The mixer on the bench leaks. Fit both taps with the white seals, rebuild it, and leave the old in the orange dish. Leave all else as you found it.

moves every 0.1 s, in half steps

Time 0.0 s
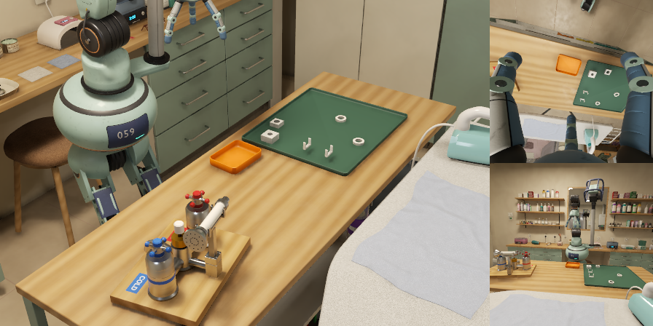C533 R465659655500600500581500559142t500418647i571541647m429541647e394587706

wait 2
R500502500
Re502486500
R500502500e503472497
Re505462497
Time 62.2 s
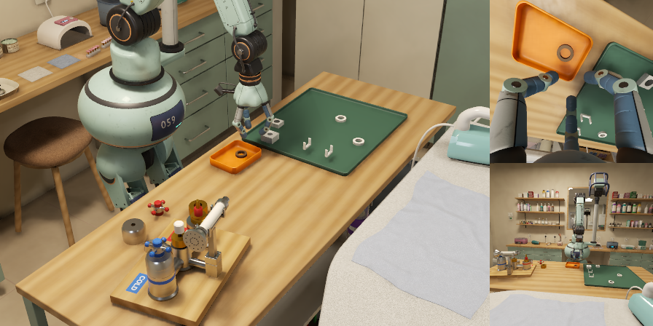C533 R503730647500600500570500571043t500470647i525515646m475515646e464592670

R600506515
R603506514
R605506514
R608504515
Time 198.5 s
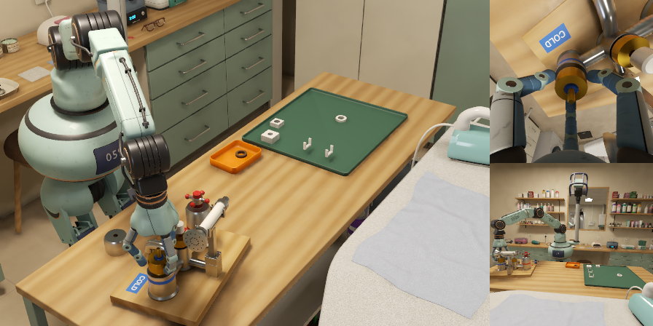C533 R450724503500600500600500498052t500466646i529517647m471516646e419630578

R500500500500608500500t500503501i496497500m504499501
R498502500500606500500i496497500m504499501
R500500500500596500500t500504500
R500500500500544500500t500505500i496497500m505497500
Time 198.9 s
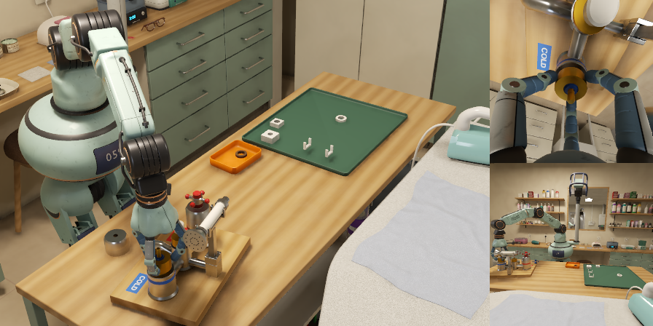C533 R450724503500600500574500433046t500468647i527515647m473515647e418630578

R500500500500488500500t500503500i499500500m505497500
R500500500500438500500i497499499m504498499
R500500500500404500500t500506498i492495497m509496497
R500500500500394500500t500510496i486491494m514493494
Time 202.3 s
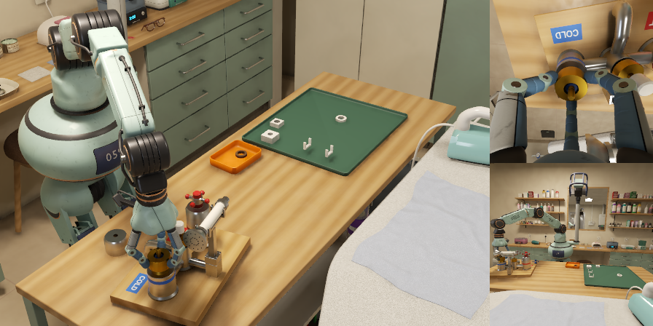C533 R450722503500600500588500548042t500470646i525514646m476514646e418630578

R498438500m516490493
R498428500
R493442504
R484470510
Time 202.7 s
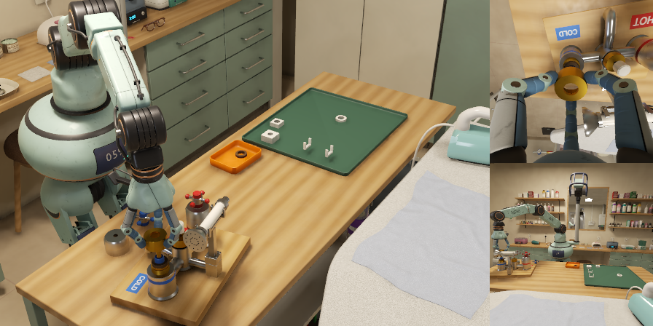C533 R449708503500600500588500547042t500470646i525514646m476514646e417624581

R464502520
R445526529
R430540534
R420546538
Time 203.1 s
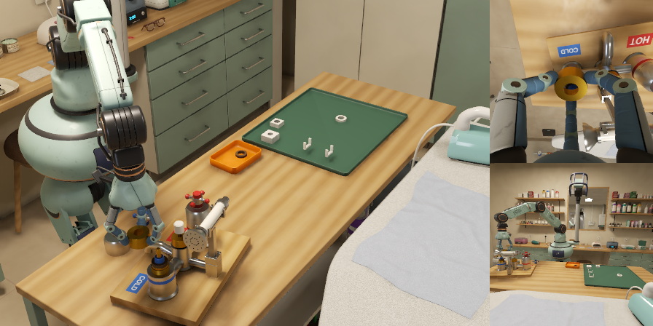C533 R438713509500600500588500547042t500470646i525514646m476514646e412615584

R415548543
R417548543t500514495i485489493m516491493
R425554539
R434562533
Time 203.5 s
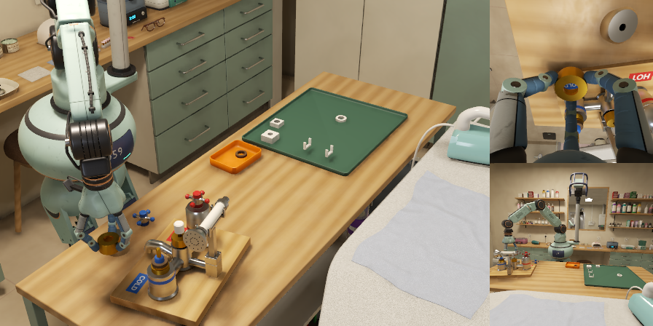C533 R420724518500600500588500547042t500470646i525514646m476514646e404609586

R456576522
R480584511
R495574503
R498556500
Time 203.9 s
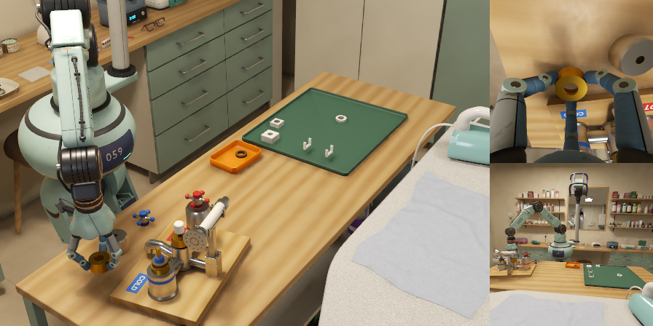C533 R414741521500600501588500547042t500470646i525514646m476514646e403616581

R500540500
R500530500
R500516500
hold
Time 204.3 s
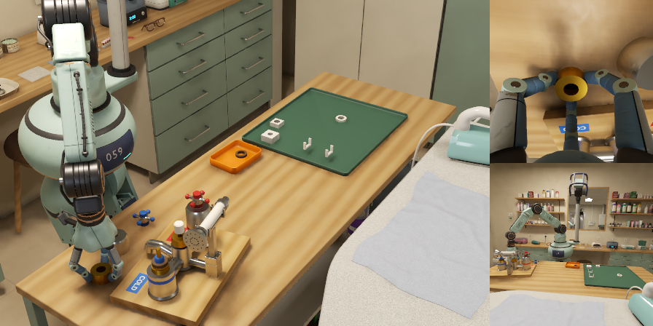C533 R414747521500600501588500547042t500470646i525514646m476514646e403620578

hold
Rt500510496i488492495m512493495
R500500500t500503499i496497499m504498499
Rt500499500i501500500m499500500
Rt500497500i503502500m497502500
Rt500496500i504502500m496502500
Ri503502500
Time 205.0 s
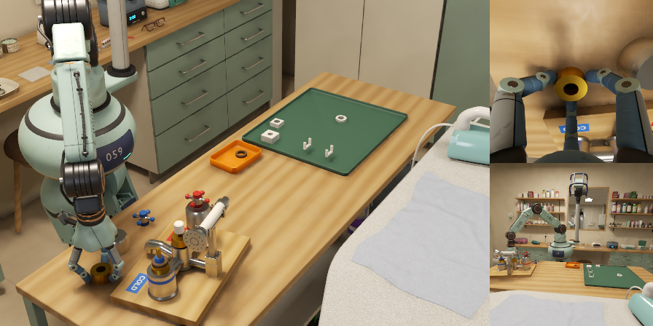C533 R414747521500600500588500547049t500466646i529516646m473516647e403620578

Rm496502500
R500496500i501501500m497502500
R500480500
R500460500t500504500i496498500m504498500
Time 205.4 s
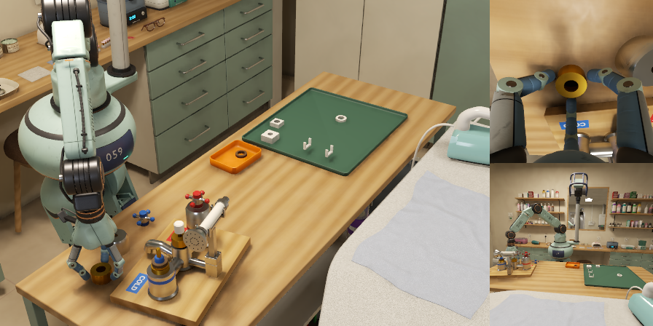C533 R414744521500600500588500547054t500465646i530517646m470518647e403619579

R500434500500504500500
R502414500500506500500t500504500
R509404496500508500500i497499499m503498499
R522408489500508500500t500506499i493496498m507496498
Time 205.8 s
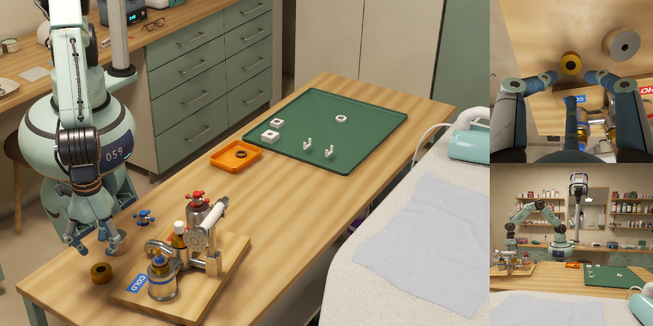C533 R415726520500600500590500543044t500469646i526515646m475515646e402609586

R546424477500508500500t500502499i497499499m503498499
R568442466500510500500t500505498i493496498m507496498
R581458459502510500500t500498501i503502501m496502501
R587466456502508500500
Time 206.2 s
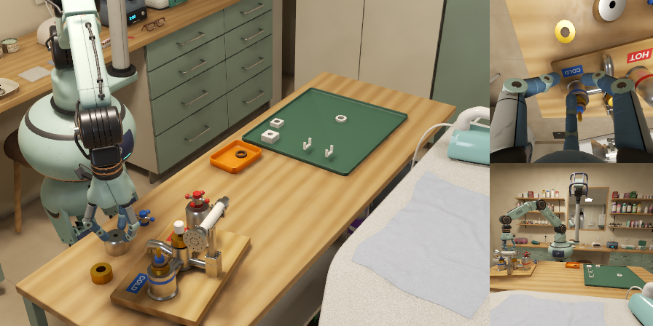C533 R428714514500600500593500537034t500473645i521512645m480512645e407609587

R587470456500508500500i505503502m495503502
R583472457498508498500
R568478464500506498500
R552490474500504500500
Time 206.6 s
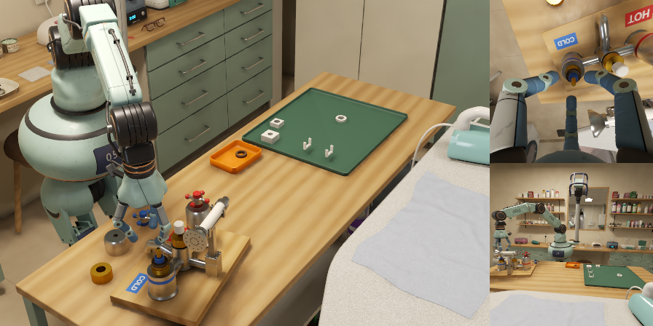C533 R447708504500600500595500532043t500471647i526515647m474515647e415620583

R531516483500504500500
R515540493500504498500
R503556497500504498500
R500560498
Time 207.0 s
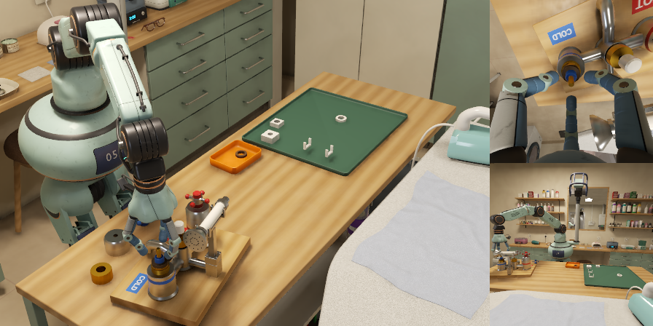C533 R450717503500600500596500529043t500471647i526515647m474515647e418627579

R500554500
R500540500
R500520500
hold
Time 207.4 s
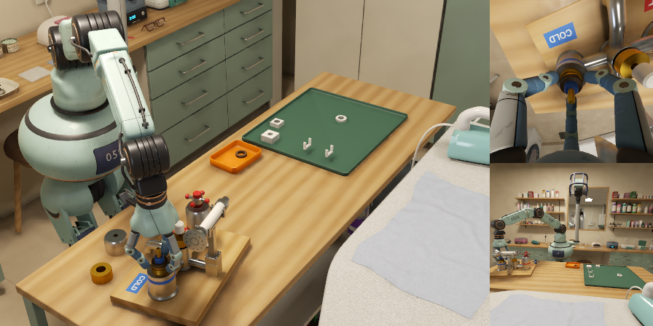C533 R450724503500600500596500529043t500471647i526515647m474515647e418631578

R500500500
Rt500505500i496498500m505497500
hold
Rt500505500i496498500m505497500
Rt500505500i496497500m505497500
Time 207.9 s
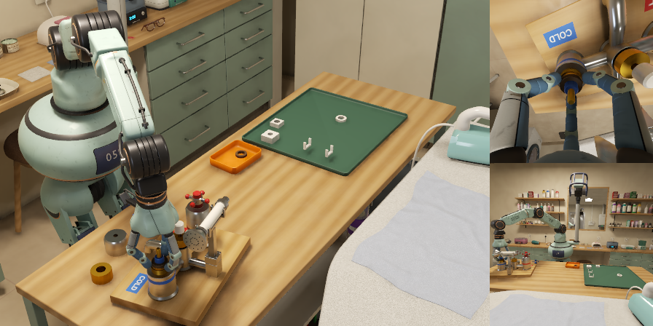C533 R450724503500600500596500529034t500475647i522513647m479512647e418630578

Rt500505500i496497500m505497500
Rt500500499i496497500m505497500
Rt500502499i499500499m502499499
Rt500506497i494497497m507496496
Rt500511496i489494495m511493494
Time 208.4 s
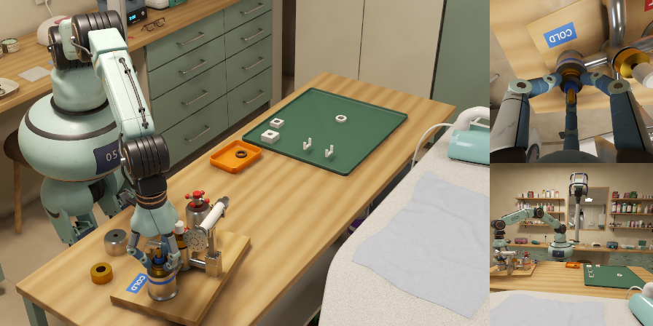C533 R450724503500600500596500529029t500477646i520511646m482511647e418630578

Rt500513495i486492493m514492492
Rm514492493
Ri487493494
hold
hold
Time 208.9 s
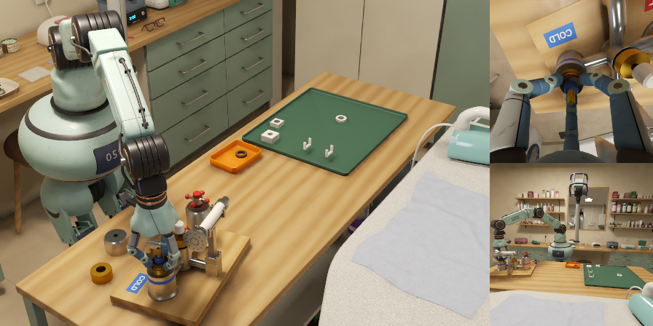C533 R450724503500600500596500529027t500478646i519511646m482511646e418630578

R500482500
R500466500
R498454500
R498450500
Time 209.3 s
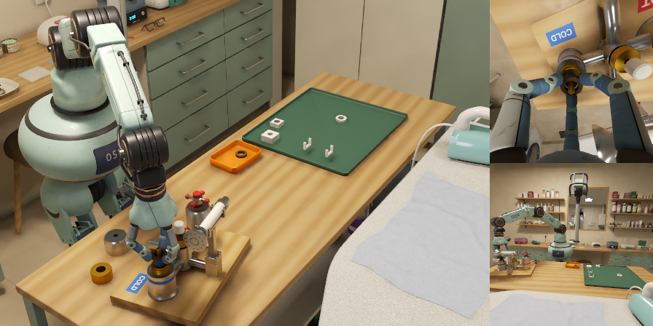C533 R450718503500600500596500529027t500478646i519511646m482511646e418628579

R500442500498502500500
R500434502500508500500
R501420506500512500500m513490493
R503414512500516502500
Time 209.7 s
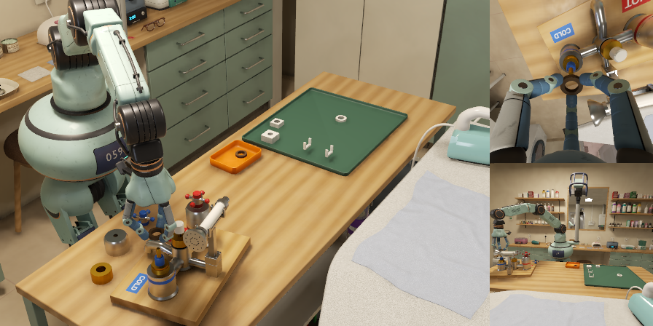C533 R450704503500600499597500524027t500478646i519511646m482511646e417622582

R509430531500518502500
R516458552502518500500
R523490575502518500500
R528514590500518500500
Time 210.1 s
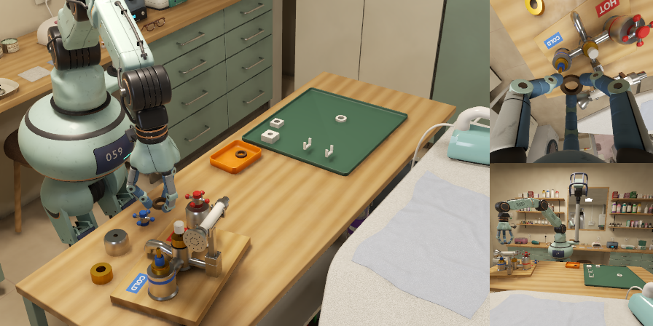C533 R453694514500600500599500511027t500478646i519511646m482510646e417610591

R529522596500516500500
R530524600500516500500
R530526598502518500500
R530526598502518500500
